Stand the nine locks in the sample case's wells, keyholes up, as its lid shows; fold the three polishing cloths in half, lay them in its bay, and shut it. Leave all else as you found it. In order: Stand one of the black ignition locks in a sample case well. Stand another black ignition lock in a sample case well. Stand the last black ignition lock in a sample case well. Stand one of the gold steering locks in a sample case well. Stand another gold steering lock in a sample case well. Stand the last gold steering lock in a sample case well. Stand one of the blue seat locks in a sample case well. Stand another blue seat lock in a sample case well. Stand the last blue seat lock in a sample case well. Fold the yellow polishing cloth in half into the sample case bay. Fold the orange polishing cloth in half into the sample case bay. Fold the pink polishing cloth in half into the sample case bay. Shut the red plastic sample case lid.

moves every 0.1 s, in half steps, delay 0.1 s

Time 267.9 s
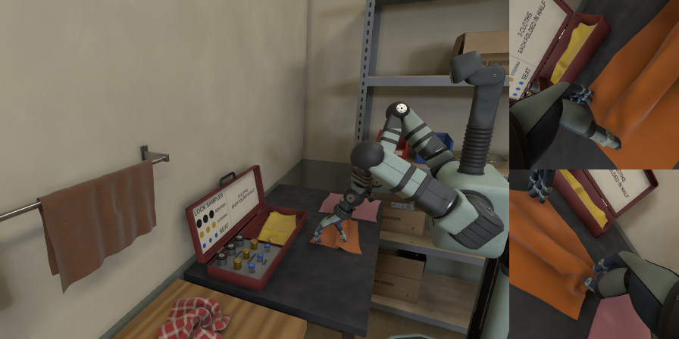C518 R594646536499600500410499543000t517538601i517551605m504536604r489538602e643541552 L569650497514599493589485458080t513511603i518411604m503417606r489410602e574555440

Lm501480495
L496506499m501482496
Lm501484496
Lm500489497
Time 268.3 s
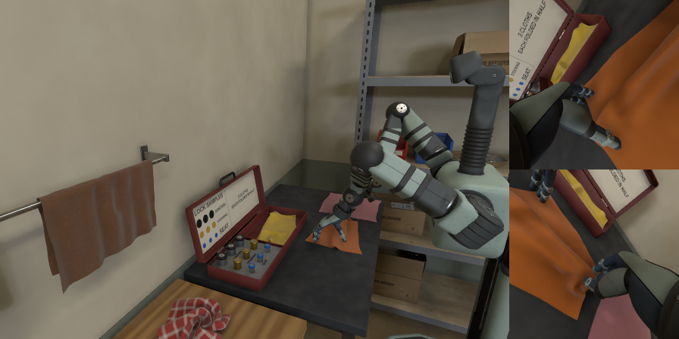C518 R594646536499600500410499543000t517538601i517551605m504536604r489538602e643541552 L569650498514599493589485458080t513511603i518411604m504406604r489410602e574556440

Lm500491497
Lm500495498
Lm500497499
Lm500499500
Lm500501501
L500502498t500498501i500506502m500506502r500502500
L500496498t500495501i500510501m500512502r500506500
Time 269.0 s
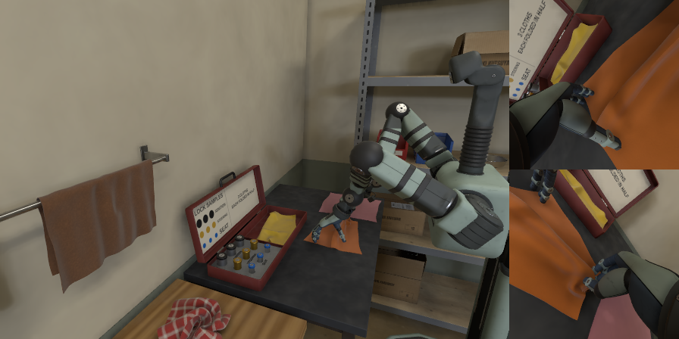C518 R594646536499600500410499543000t517538601i517551605m504536604r489538602e643541552 L569650498513599493589485458080t513511603i518411604m504402603r489410602e574556440

L500490498t500492501i500513501m500516502r500509500
Lt500489501i500512500m500517501r500510500
Lt500490501i500511500m500512500r500511500
L502498498i500511500m500510500r500511500
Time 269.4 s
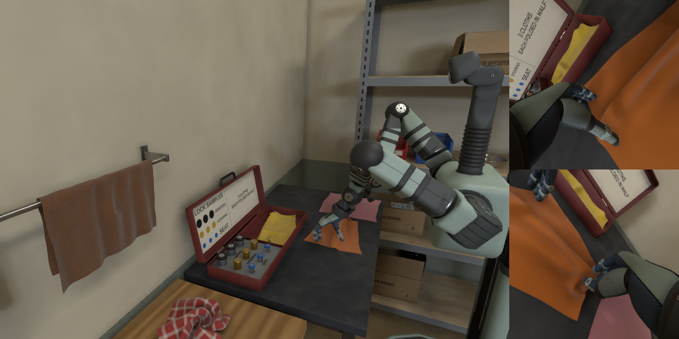C518 R594646536499600500410499543000t517538601i517551605m504536604r489538602e643541552 L568649498514599493589484458071t512504604i518424605m504418605r489418602e574555440

L504498499502500502500i500511500m500510500r500511500
L505500497t500497498i500505500m500511500r500511500
L505500497502500502500t500494499i500505500m500511500r500510500
L504500499501500504500t500491499m500505500r500505500
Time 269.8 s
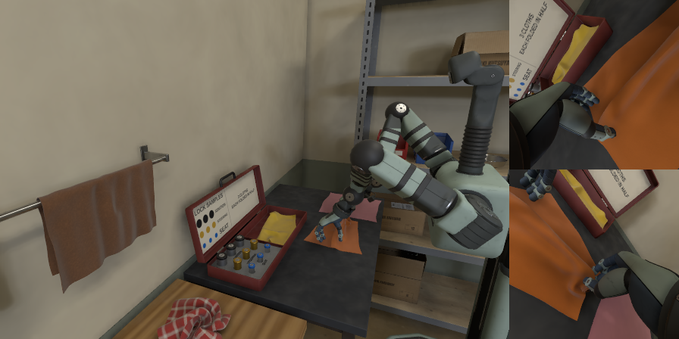C518 R594646536499600500410499543000t517538601i517551605m504536604r489538602e643541552 L569649497514599493589485458050t513496605i518436605m504430605r489432602e575555440

L506500499501500504500t500490500m500505500r500504500
L509502497501500504500t500499500m500501500
L509502497501500504500t500495499i500504499m500504499
L506500499503500505500t500499500i500501500m500501500
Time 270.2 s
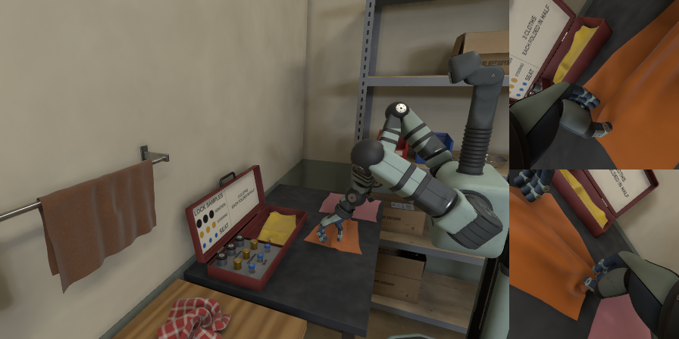C518 R594646536499600500410499543000t517538601i517551605m504536604r489538602e643541552 L570649497511599494590488458036t513487605i518439605m504437605r489438602e575554441

L506500499t500495500m500502500
L507500497501500504500t500495500i500501500
L506500499501500504500t501487498i500506499m500504499
L506502499502500502500t500498500i500499500m499500500
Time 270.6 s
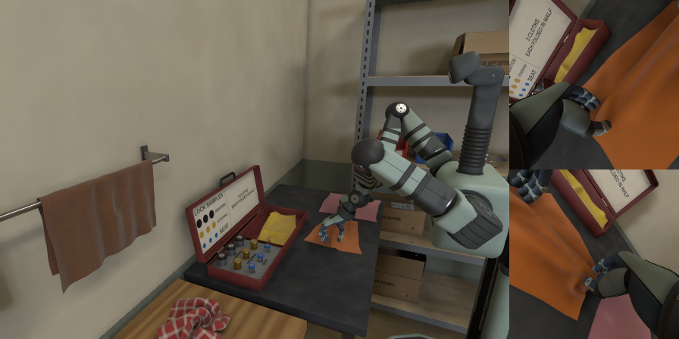C518 R594646536499600500410499543000t517538601i517551605m504536604r489538602e643541552 L571649497508600496590491457031t513484604i518440605m504439605r489439602e576554443

L505502497502500502500
L503500496502500502500
L504498499502500502500m500499500
hold
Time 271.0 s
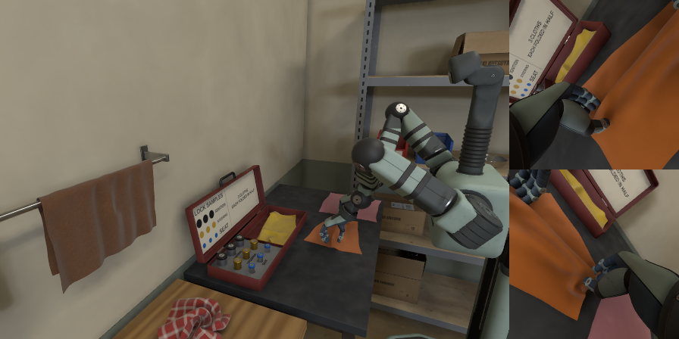C518 R594646536499600500410499543000t517538601i517551605m504536604r489538602e643541552 L572650497506600497590494457028t513481604i518440605m503440605r489439602e576554443

L502500498t500501500
L502502498502500502500
L502504498501500504500
L502504498503500507500
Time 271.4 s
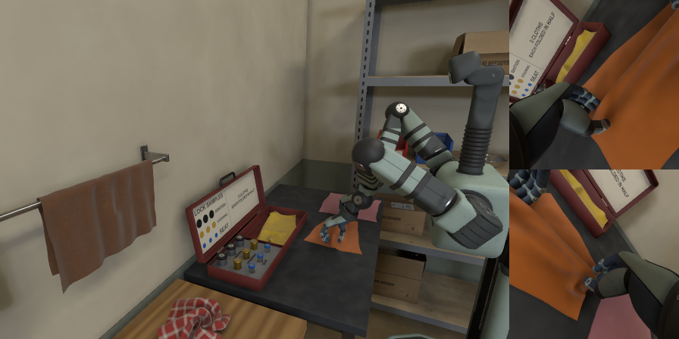C518 R594646536499600500410499543000t517538601i517551605m504536604r489538602e643541552 L572650497505600498590495457030t512482604i518440605m503439605r489439602e577554444

L502506498503500507500
L502506498503500507500
L502504498
hold
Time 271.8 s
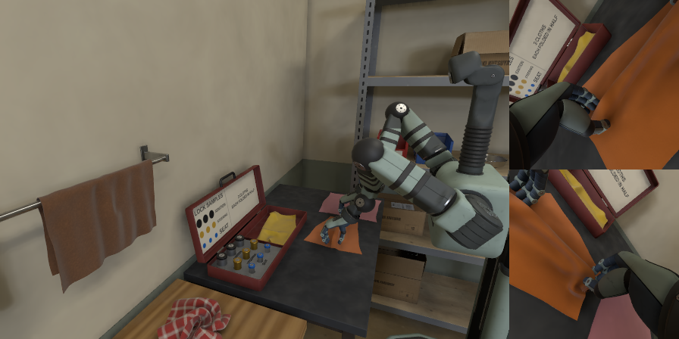C518 R594646536499600500410499543000t517538601i517551605m504536604r489538602e643541552 L572651497500600500590500457030t512482604i518440605m503439605r489439602e578555447

hold
L500500498
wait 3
Lt500497500i500503500m500503500r500504500
L500502498t500495500i500504500m500504500r500505500
Li500505500m500504500r500505500
Li500505500m500505500r500505500
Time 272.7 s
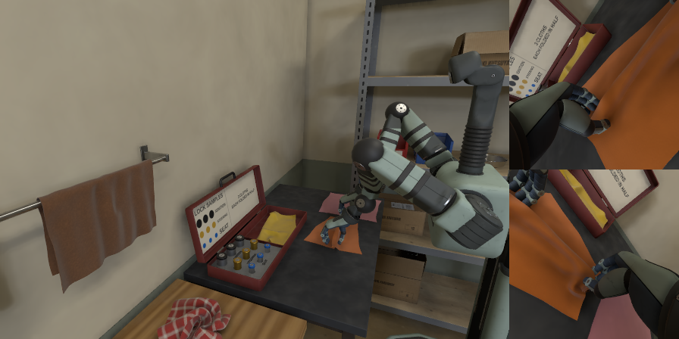C518 R594646536499600500410499543000t517538601i517551605m504536604r489538602e643541552 L572652497499600500590501457028t513482605i518441605m503441605r489442602e578555447

Lt500494500i500505500m500504500r500505500
Li500506500m500504500r500505500
Lt500494499i500506499m500505500r500505500
Lt500498499i500507499r500506500
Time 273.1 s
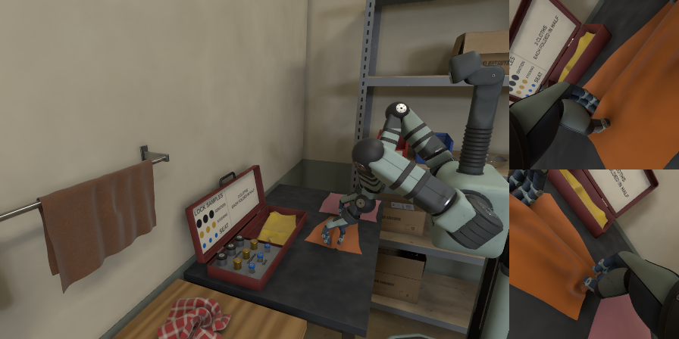C518 R594646536499600500410499543000t517538601i517551605m504536604r489538602e643541552 L572652497499600500590500457023t513481605i518444606m503446605r489448602e578555447

Li500507499m500505500r500506500
Lm500505500r500506500
Li500501499m500505500r500506500
Lm500505500r500506500
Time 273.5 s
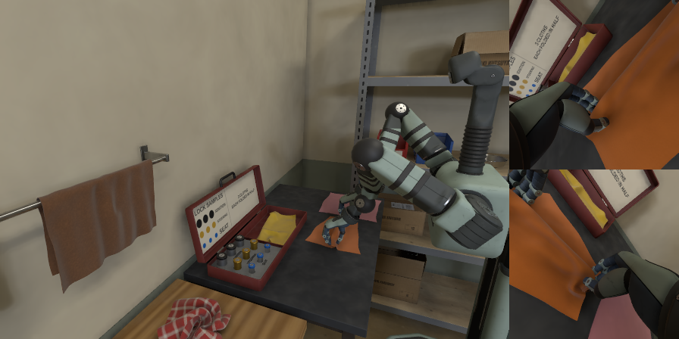C518 R594646536499600500410499543000t517538601i517551605m504536604r489538602e643541552 L571652498499600500591501458016t513478604i518448606m503452605r489454602e578555447

Lm500505500r500506500
Lm500505500
Lt500495500i499502500m500502499r500497499
Lt501486497i499506498m501504497r500496499
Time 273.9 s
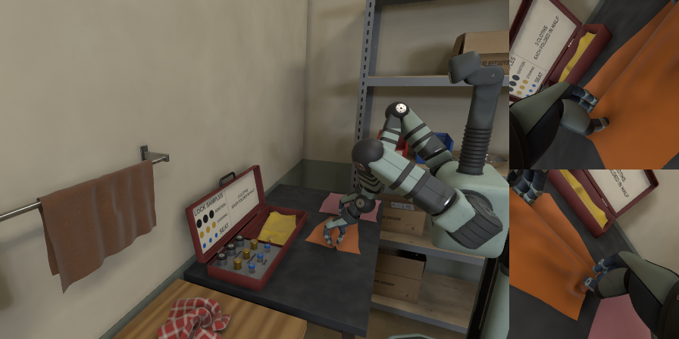C518 R594646536499600500410499543000t517538601i517551605m504536604r489538602e643541552 L571651498499600500590501457014t513478604i518448605m503455606r489461603e578555447

Lt502479494i499510497m501506497
Lt502479492i500511496m501506497r500499500
Lt502485494r500501500
Lm500505498r500502500
